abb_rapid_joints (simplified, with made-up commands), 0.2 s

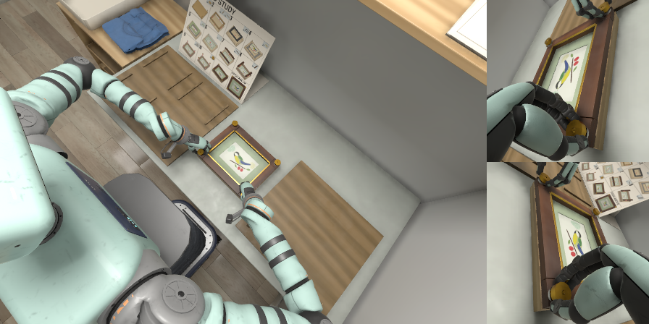R joints 40 66 -68 125 51 -50 45, 362 -160 54, -2 0 -100, 68 73 -1, 17, tips 11 25 104, 21 53 106, 5 54 105. L joints 48 50 -74 122 45 -65 65, 370 76 55, 0 1 -100, -72 69 0, 17, tips 14 -25 104, 20 -55 106, 5 -54 105. Torso joints 300. Base. Camera 183 -228 871, 31 18 -93, 68 -73 8
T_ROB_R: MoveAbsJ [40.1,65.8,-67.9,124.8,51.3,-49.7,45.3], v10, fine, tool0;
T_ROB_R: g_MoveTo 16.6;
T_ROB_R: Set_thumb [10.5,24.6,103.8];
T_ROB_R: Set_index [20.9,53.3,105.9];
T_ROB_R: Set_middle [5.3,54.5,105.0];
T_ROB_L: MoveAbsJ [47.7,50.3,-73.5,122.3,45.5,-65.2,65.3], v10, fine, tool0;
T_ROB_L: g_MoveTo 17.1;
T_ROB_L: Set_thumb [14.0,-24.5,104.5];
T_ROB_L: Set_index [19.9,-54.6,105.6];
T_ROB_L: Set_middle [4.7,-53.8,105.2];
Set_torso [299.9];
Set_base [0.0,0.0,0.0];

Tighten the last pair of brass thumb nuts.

T_ROB_R: MoveAbsJ [31.2,59.3,-60.3,129.5,40.4,-73.0,76.9], v200, fine, tool0;
T_ROB_R: g_MoveTo 1.7;
T_ROB_R: Set_thumb [14.8,39.6,99.8];
T_ROB_R: Set_index [18.7,43.0,102.8];
T_ROB_R: Set_middle [5.0,46.5,101.9];
T_ROB_L: MoveAbsJ [58.9,54.2,-83.3,116.6,60.9,-42.8,30.8], v300, fine, tool0;
T_ROB_L: g_MoveTo 1.2;
T_ROB_L: Set_thumb [14.1,-40.5,99.5];
T_ROB_L: Set_index [18.9,-45.6,102.6];
T_ROB_L: Set_middle [4.7,-46.8,102.2];
Set_base [-0.1,-0.1,0.0];
